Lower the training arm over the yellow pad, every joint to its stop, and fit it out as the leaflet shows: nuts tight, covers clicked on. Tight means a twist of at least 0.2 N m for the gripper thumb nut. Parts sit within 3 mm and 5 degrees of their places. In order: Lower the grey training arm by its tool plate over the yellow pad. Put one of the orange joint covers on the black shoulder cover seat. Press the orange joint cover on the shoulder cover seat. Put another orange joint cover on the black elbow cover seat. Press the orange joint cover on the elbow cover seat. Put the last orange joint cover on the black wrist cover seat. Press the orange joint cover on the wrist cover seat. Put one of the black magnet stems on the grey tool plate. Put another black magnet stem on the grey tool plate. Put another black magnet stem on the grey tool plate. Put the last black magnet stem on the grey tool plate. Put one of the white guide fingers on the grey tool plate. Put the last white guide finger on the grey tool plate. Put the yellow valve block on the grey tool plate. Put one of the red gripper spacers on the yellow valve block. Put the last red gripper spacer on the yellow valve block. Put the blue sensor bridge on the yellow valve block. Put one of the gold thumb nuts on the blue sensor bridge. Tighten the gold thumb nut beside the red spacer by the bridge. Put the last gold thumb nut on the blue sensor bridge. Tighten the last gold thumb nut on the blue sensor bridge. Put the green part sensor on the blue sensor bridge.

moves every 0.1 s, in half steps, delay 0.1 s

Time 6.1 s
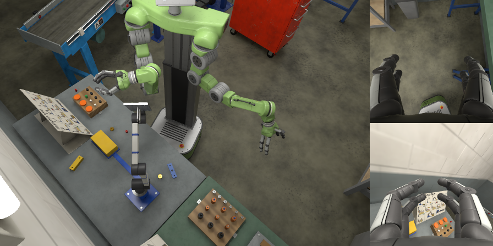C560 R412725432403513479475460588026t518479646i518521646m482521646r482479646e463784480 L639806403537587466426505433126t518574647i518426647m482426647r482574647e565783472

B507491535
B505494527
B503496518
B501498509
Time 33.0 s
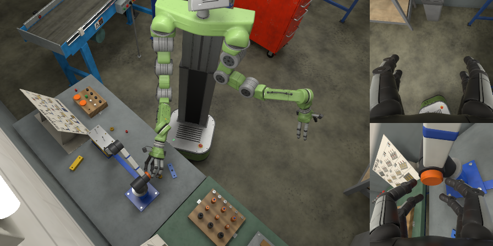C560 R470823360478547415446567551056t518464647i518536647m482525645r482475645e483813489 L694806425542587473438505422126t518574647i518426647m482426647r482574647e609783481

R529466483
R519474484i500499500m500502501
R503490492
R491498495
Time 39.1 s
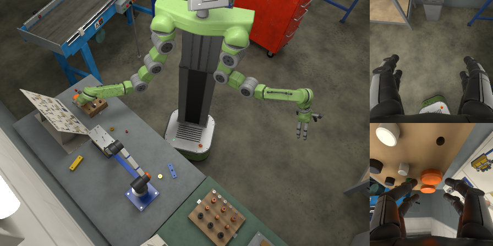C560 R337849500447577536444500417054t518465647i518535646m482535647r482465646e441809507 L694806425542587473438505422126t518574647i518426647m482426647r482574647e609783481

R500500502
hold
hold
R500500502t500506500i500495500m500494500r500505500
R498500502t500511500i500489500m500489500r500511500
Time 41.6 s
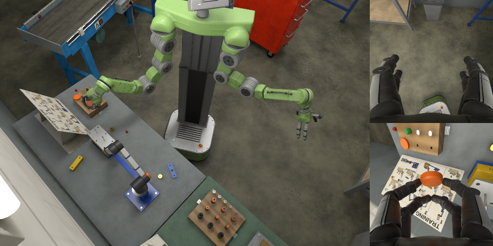C560 R369811465441580501568551447039t518474647i518529647m482506641r482492641e454808503 L694806425542587473438505422126t518574647i518426647m482426647r482574647e609783481

R574448415537414505500
R576448416537414509500
R581448418535414513500
R583448424534414517500
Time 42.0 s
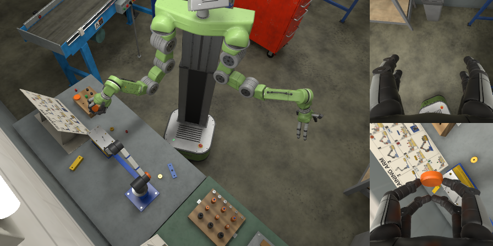C560 R385799446441579485578561512039t518474647i518529647m482506641r482492641e458803498 L694806425542587473438505422126t518574647i518426647m482426647r482574647e609783481

R588450427536416521500
R590452431534418523500
R594458433535418527500
R596464433533418531500
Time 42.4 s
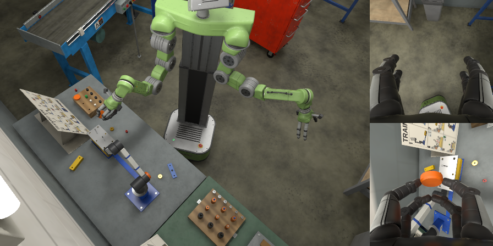C560 R405789429443576469542560568039t518474647i518529647m482506641r482492641e465798494 L694806425542587473438505422126t518574647i518426647m482426647r482574647e609783481

R598470430531420533500
R598476430532422537500
R598480432532422541500
R594486433528426542500
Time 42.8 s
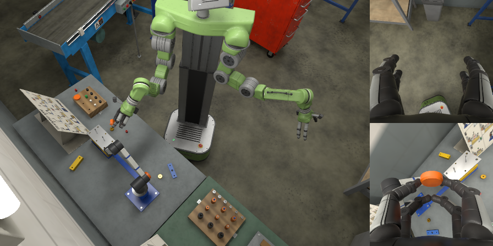C560 R427783413446570455479541589039t518474647i518529647m482506641r482492641e473796492 L694806425542587473438505422126t518574647i518426647m482426647r482574647e609783481

R576498432524434540500
R550512437519446534500
R517522450512462525500
R491526465505478514500
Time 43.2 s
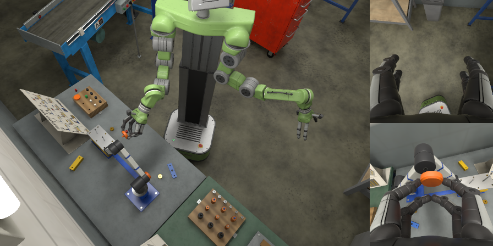C560 R441783399450565443434513574039t518474647i518529647m482506641r482492641e479795490 L694806425542587473438505422126t518574647i518426647m482426647r482574647e609783481

R484520481503490506500
R487512493
hold
hold
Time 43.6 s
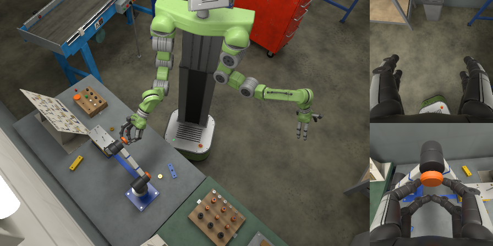C560 R439787394451564441428508569039t518474647i518529647m482506641r482492641e478797489 L694806425542587473438505422126t518574647i518426647m482426647r482574647e609783481

hold
hold
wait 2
R496498504
R496498504
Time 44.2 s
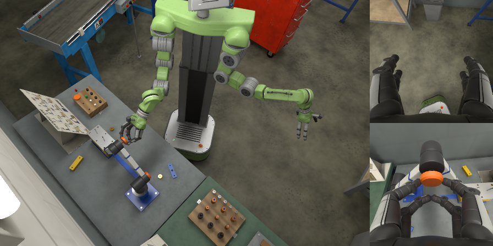C560 R439787394451564441428508569039t518474647i518529647m482506641r482492641e478797489 L694806425542587473438505422126t518574647i518426647m482426647r482574647e609783481

hold
hold
R498500502498500500500
R496500500
R494498499
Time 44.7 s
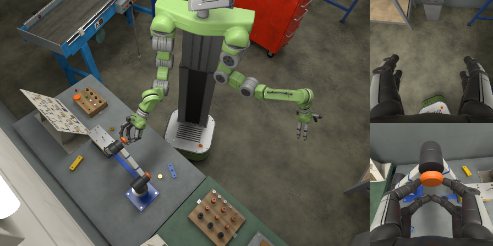C560 R439787394451564441428509569039t518474647i518529647m482506641r482492641e478797489 L694806425542587473438505422126t518574647i518426647m482426647r482574647e609783481

R491498495
R489500493
R487500493
R489498495
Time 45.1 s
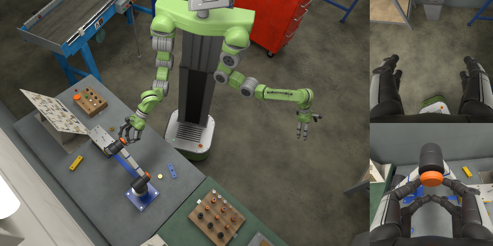C560 R438787393451564441428509569039t518474647i518529647m482506641r482492641e477797488 L694806425542587473438505422126t518574647i518426647m482426647r482574647e609783481

R491500495
R492500497
hold
hold
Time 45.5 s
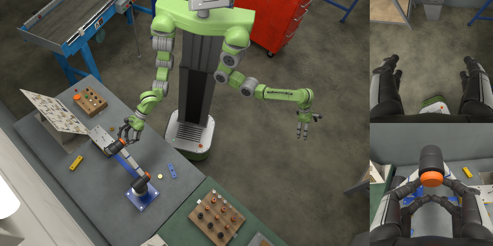C560 R437787392451564441428509569039t518474647i518529647m482506641r482492641e477796487 L694806425542587473438505422126t518574647i518426647m482426647r482574647e609783481

R492500497
R489500493
R487500493
R487500493
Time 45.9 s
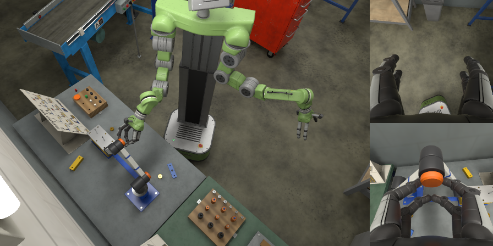C560 R437787391451564441428509569039t518474647i518529647m482506641r482492641e476796487 L694806425542587473438505422126t518574647i518426647m482426647r482574647e609783481

hold
hold
hold
R494500501t500508498i500487497m500499500r500501500
R498500502t500501500i500500501m500499500r500501500
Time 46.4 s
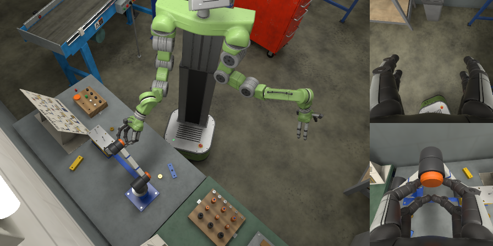C560 R436787391451564441428509569039t518474647i518529647m482506641r482492641e476796486 L694806425542587473438505422126t518574647i518426647m482426647r482574647e609783481

R498500504t500499500i500501500m500501500r500499500
R498500504t500498500i500501500m500502500r500498500
Rt500498500i500502500m500503500r500497500
Rt500498500i500503500m500503500r500497500
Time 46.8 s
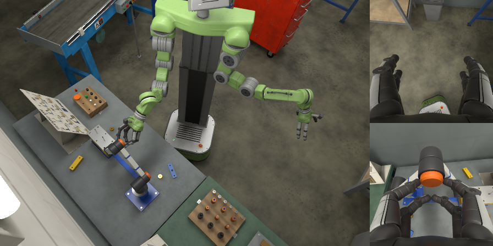C560 R436787391451564441428509569043t518471647i518531647m482508641r482491641e476796487 L694806425542587473438505422126t518574647i518426647m482426647r482574647e609783481

R501498506t500493500i500508500m500516503r500484503
R503498508i500506499m500521504r500480504
R513498509t500497500i500502499m500520504r500482504
R525498508i500498499m500513502r500489502
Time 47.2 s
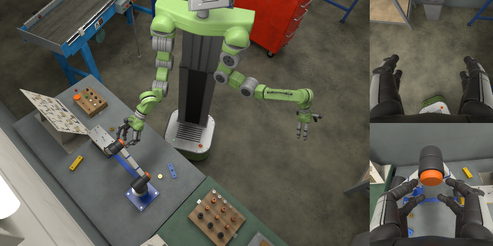C560 R437787392451564441428509569056t518465647i518537647m482524645r482475645e477796487 L694806425542587473438505422126t518574647i518426647m482426647r482574647e609783481

R535496491i500497500r500494501
R538494474m500503501
R524496478
R503500490
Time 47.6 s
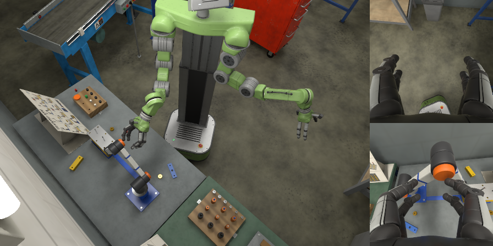C560 R444786389451564441428509569053t518466647i518534647m482533646r482467646e479796486 L694806425542587473438505422126t518574647i518426647m482426647r482574647e609783481

R491500495500500500500
R487498495
R487498495
R487498493
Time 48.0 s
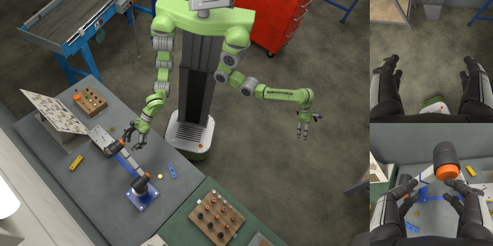C560 R444786388450564441429509570052t518466647i518533646m482534647r482467646e479795484 L695806425542587473438505422126t518574647i518426647m482426647r482574647e609783481

hold
hold
R496498502t501499500i500502502m500501500r500498501
R503494512
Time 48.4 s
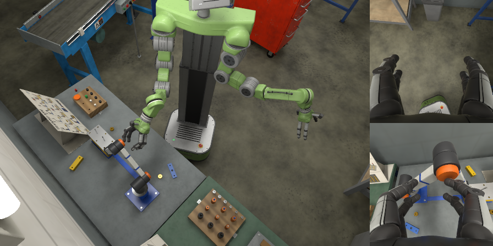C560 R444786388450564442429509570052t518466647i518533646m482534647r482467646e479795484 L695806425542587473438505422126t518574647i518426647m482426647r482574647e609783481

R512484525498502496500i500503501
R516470539493510493500i500501500m500501500
R499470550491520485500i500500499
R469476557486530479500
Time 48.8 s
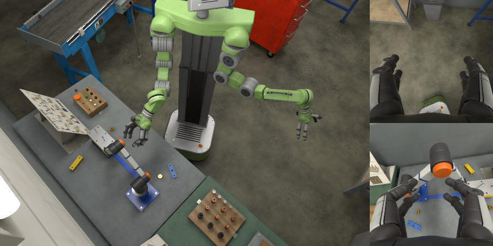C560 R446782393450564442433514573055t519465647i518536647m482534647r482465647e481795486 L694806425542587473438505422126t518574647i518426647m482426647r482574647e609783481

R431490561481542472500
R404504563477550466500
R393510562474554464500
R393512562474556464500
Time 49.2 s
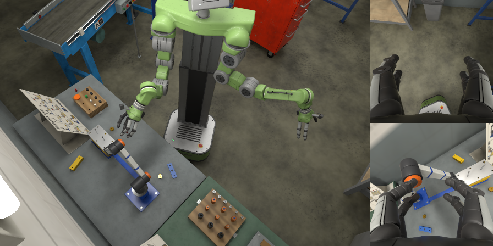C560 R431781406447567448464538585055t519465647i518535646m482535647r482465647e476795489 L694806425542587473438505422126t518574647i518426647m482426647r482574647e609783481

R396514564473558466500
R398520566473558468500
R400522568473558470500
R400528568471560473500
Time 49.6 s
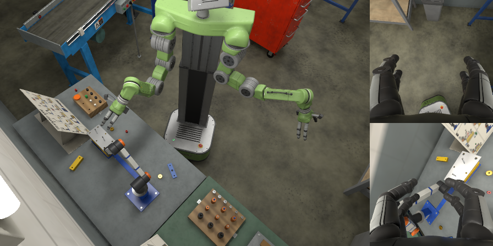C560 R408785420444571457514559580055t519465647i518535646m482535647r482465647e467797492 L694806425542587473438505422126t518574647i518426647m482426647r482574647e610783481

R402534568472560477500
R404538569472560477500
R410540573470560479500
R415540576468560481500
